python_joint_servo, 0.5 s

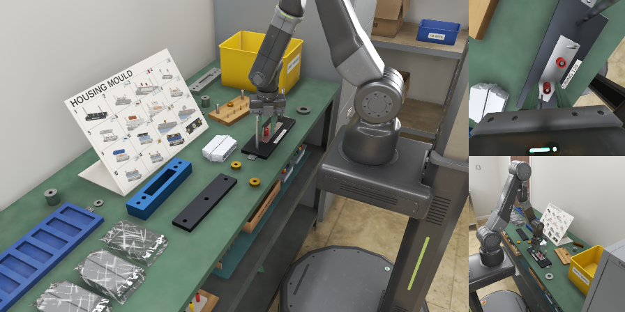R joints -7 40 119 0 22 -113, 389 -25 46, 0 0 -100, -87 -50 0, 30. Torso joints 519. Base. Camera -60 1014 761, 39 -71 -59, -88 -47 -2
arm.servo_j([-0.121, 0.693, 2.071, 0.001, 0.377, -1.973])
arm.gripper.move(0.030)
torso.move(0.519)
base.move(0.000, 0.000, 0.000)

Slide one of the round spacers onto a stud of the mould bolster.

arm.servo_j([-0.133, 0.583, 2.042, 0.000, 0.518, -1.961])
arm.gripper.move(0.047)
